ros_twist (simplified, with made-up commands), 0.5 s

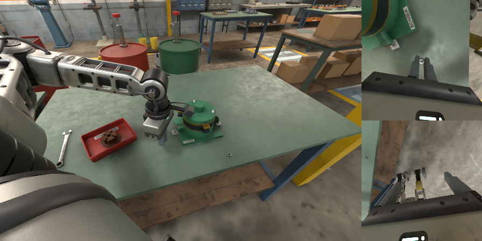R 341 -215 1067, 0 0 -100, 0 -100 0, 110. L 333 270 890, 1 -1 -100, -96 -28 -1, 12. Base. Head 34 43. Camera 109 47 1271, 61 41 -68, 56 -83 0

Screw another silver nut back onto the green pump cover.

right_twist: {linear: {x: 0.000, y: 0.000, z: 0.000}, angular: {x: 0.00, y: 0.00, z: 0.00}}
right_gripper: {position: 0.110}
left_twist: {linear: {x: 0.112, y: -0.007, z: 0.160}, angular: {x: 0.00, y: 0.00, z: 1.48}}
left_gripper: {position: 0.000}
cmd_vel: {linear: {x: 0.000, y: 0.000}, angular: {z: 0.000}}
head: {pan: 0.00, tilt: 0.00}
